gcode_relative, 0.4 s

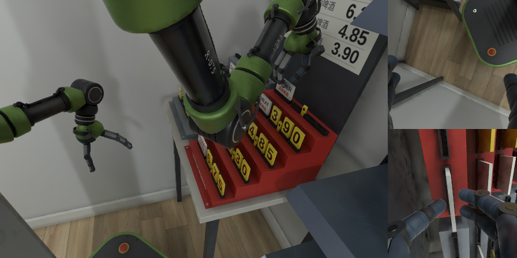R 595 -285 247, -6 6 -100, -75 66 8, 15, tips 0 -17 145, 12 16 146, -12 16 146. L 241 164 -28, 14 -44 -89, -83 43 -34, 126, tips 0 75 145, 12 -74 147, -12 -74 147. Base. Camera -70 -391 549, 65 43 -62, 55 -83 1

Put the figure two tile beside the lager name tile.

T1 G91 G1 X-16.7 Y59.4 Z15.9 A0.5 B-0.2 C0.0 S15.9
